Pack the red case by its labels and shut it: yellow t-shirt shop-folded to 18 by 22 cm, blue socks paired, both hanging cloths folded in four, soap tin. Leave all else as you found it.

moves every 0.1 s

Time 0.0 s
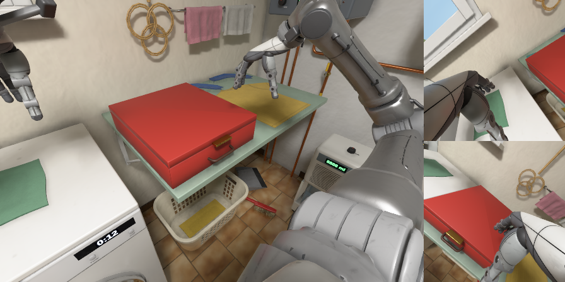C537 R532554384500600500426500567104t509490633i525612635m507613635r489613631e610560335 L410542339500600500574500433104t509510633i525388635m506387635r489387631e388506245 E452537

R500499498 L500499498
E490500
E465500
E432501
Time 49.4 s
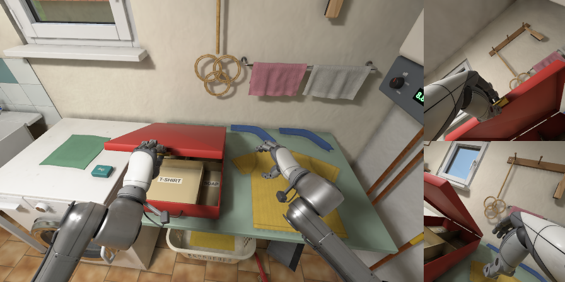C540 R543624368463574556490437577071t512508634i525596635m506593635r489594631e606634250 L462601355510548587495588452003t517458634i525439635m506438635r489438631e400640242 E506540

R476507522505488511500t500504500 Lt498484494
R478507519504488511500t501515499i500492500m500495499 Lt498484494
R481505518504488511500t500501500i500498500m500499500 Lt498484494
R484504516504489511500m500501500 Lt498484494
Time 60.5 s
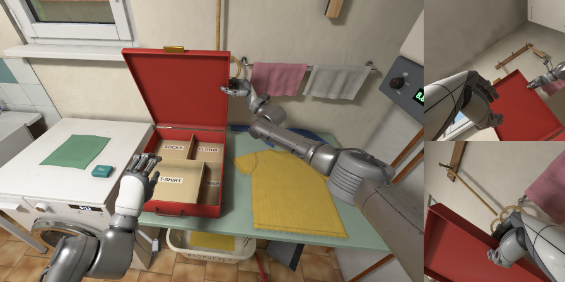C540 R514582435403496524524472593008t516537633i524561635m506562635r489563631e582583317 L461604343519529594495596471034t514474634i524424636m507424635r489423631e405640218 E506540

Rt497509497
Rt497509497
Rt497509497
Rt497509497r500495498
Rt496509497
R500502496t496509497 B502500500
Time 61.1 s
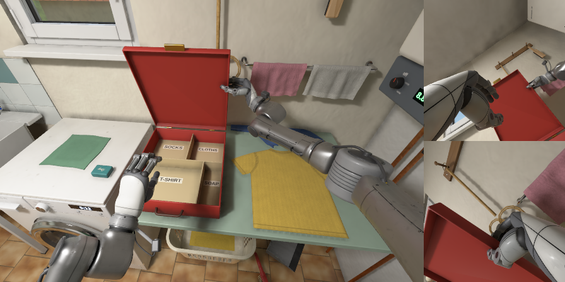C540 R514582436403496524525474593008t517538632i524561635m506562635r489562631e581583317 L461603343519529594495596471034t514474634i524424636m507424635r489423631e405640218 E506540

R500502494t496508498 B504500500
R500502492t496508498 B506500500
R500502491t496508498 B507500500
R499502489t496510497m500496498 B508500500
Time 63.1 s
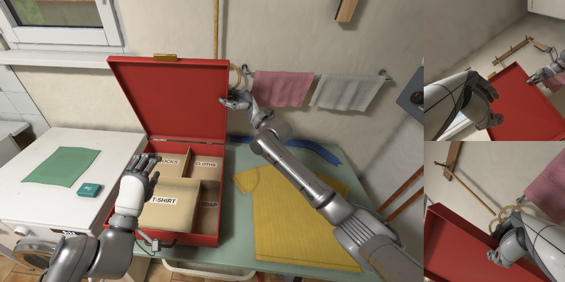C540 R511582408403496525525474593008t516537633i525560635m506562635r489562631e589614295 L461604343519529594495596471034t514474634i524424636m507424635r489423631e405640217 E506540

R499501486t494510497 B512500499
R499501489t494510497 B510500500
R500501490t494510497 B509500500
R500501491t494510497 B507500500
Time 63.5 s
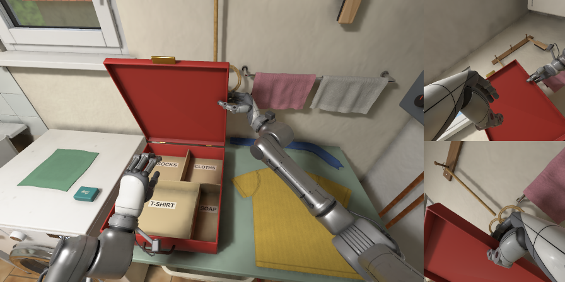C540 R510582404403496525525474593008t516537633i525560635m506561635r489562631e588618292 L461604343519529594495596471034t514474634i524424636m507424635r489423631e405640218 E506540

R500501493t494510497 B505500500
R500501494t494510497 B504500500
Rt494510497r500495497
Rt494510497
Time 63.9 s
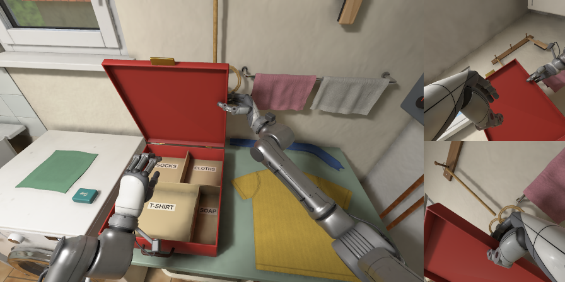C540 R510582402403496525525474593008t516537633i525560635m506561635r489562631e588619291 L461603343519529594495596471034t514474634i524424636m507424635r489423631e405640218 E506540

Rt494510497
Rt494510497r500496498
Rt494510497
Rt494510497
Rt494510497
Rt494510497
Rt494510497
Rt494510497
Rt494510497
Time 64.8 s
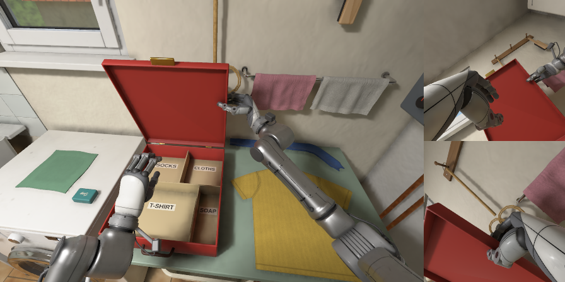C540 R510582402403496524525474593008t516537633i525560635m506561635r489562630e588619291 L461603343519529594495596471034t514474634i524424636m507424635r489423631e405640218 E506540

R501499503498501500500t494510497
R501499510495502501500t494510497
R501499517493503501500t494510497
R502498523491504501500t494510497
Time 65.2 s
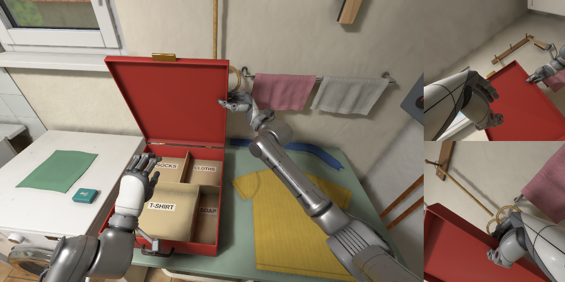C540 R510582407404496527527480594008t516537633i525560635m506561635r489562630e584619293 L461603343519529594495596471034t514474634i524424636m507424635r489423631e405640218 E506540

R503499527489504501500t494510497i498493497
R503500528488504501500t494510497
R503501527488505501500t494509497i498493497
R503502524490505501500t494509497
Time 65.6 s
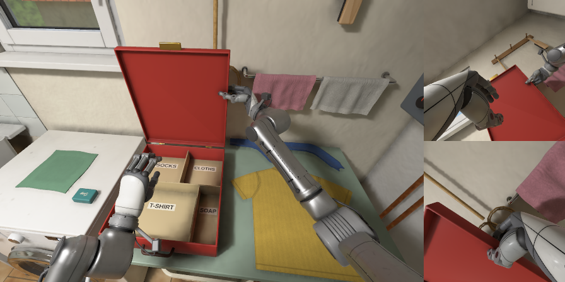C540 R512581419406499533533497594006t517538632i525559634m506561634r489562630e577614299 L461604343519529594495596471034t514474634i524424636m507424635r489423631e405640218 E506540

R503503521491504501500t494509497
R503503518492503500500t494508498
R503503512494502500500t494508498i499494498
R502502505t494508498
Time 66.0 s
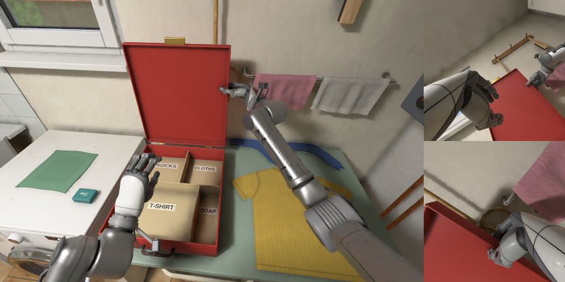C540 R513582427407502537537508592005t517539632i524558634m506560634r489562629e572609304 L461604343519529594495596471034t514474634i524424636m507424635r489423631e405640218 E506540

Rt494508497m500497499
Rt494508497
Rt494508497
R502502500500501500500t497504499i500497499m500499499r500498499
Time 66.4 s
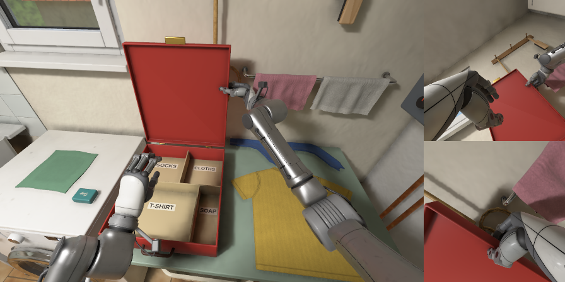C540 R513582427407502538538509592004t517539632i524558634m506560634r489562629e572609304 L461603343519529594495596471034t514474634i524424636m507424635r489423631e405640217 E506540

R502504502499501499500t500500501i500501500m500501500r500500501
R503505504498501499500t500499500r500501500
R503503505497501500500m500501500r500501500
R503500506497501501500t500499500i500501500m500501500r500501499
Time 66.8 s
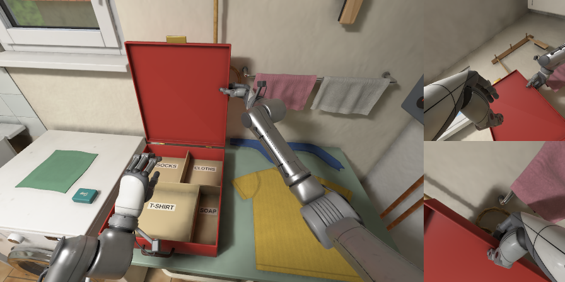C540 R513584430408504539540512591007t517537632i524560634m506561634r489563630e570608305 L461604343519529594495596471034t514474634i524424636m507424635r489423631e405640217 E506540

R503499506497501501500t500499500i500502500m500502500r500502500
R502500506497502500500t499495500i500506500m500506500r500505500
R502500505497502500500t498488501i500513501m500512501r500510501
R501499503t498486501i500514501m500513501r500512501
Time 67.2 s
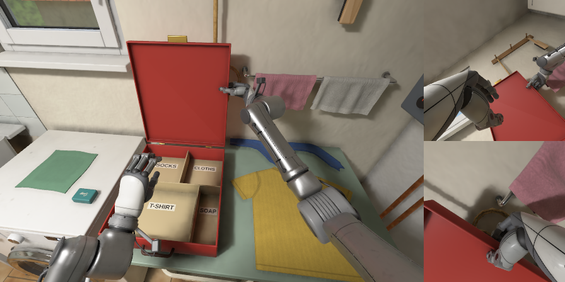C540 R514584433409505541541516590024t515530633i524569635m506570635r489570630e569606307 L461603343519529594495596471034t514474634i524424636m507424635r489423631e405640217 E506540

Rt498491501r500509501
Rt500497500i500505500r500505501
Rt500501500
Rm500501500
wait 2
R502499498
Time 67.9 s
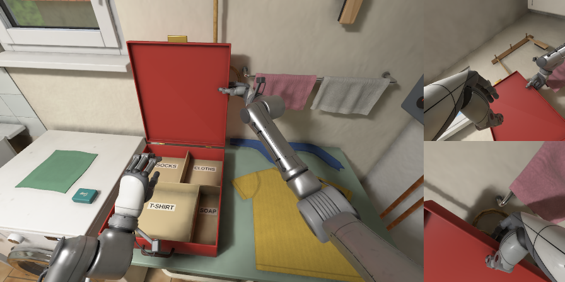C540 R514584433409505541542516589036t514525634i525576635m506577635r489577631e568606307 L461604343519529594495596471034t514474634i524424636m507424635r489423631e405640217 E506540

hold
hold
hold
R501498496501499500500t499496500i500505500m500504500r500505500
R500496493502498500500t499495500m500505500
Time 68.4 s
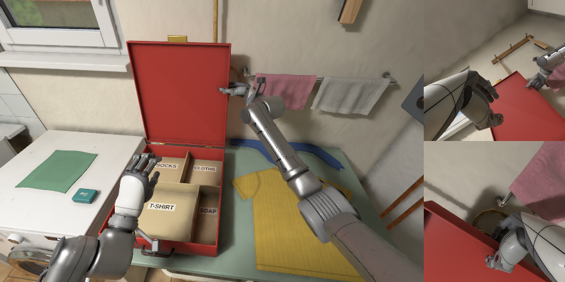C540 R514584432409505541541516590037t514524634i525577635m506578635r489578631e569606307 L461604343519529594495596471034t514474634i524424636m507424635r489423631e405640217 E506540

R500496491503498500500
R502496491503499500500
R512497490e516502496
R522497488e524503494
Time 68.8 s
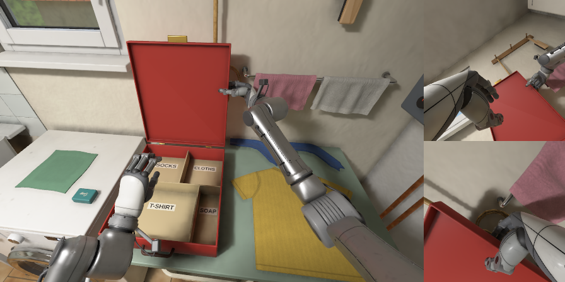C540 R516583429408504540540513591046t514520634i525581635m506582635r489582631e573608305 L461604343519529594495596471034t514474634i524424636m507424635r489423631e405640217 E506540

R528498487e526504492
R529499486e525504491
R530503478e528510483
R532508468e531517475
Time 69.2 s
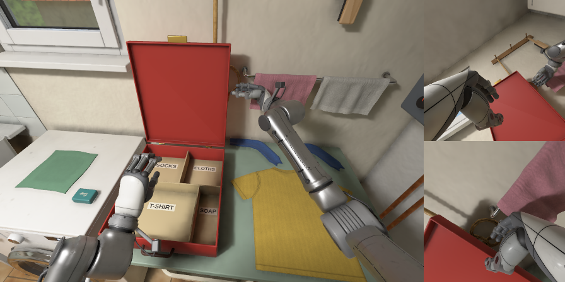C540 R527583422408504540540513591046t514520634i525581635m506582635r489582631e584612299 L461604343519529594495596471034t514474634i524424636m507424635r489423631e405640217 E506540

R533511463e532519470
R530511465e531515470
R519507477e520508482
Re508501494
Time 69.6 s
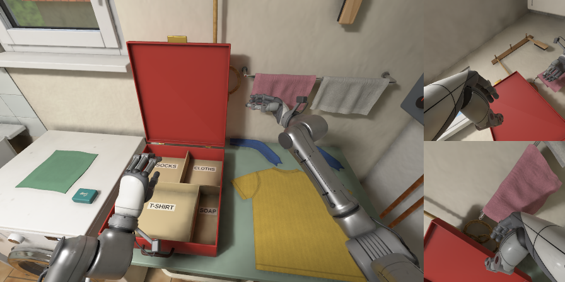C540 R539587410408504540540513591046t514520634i525581635m506582635r489582631e594619287 L461603343519529594495596471034t514474634i524424636m507424635r489423631e405640218 E506540

hold
hold
hold
hold
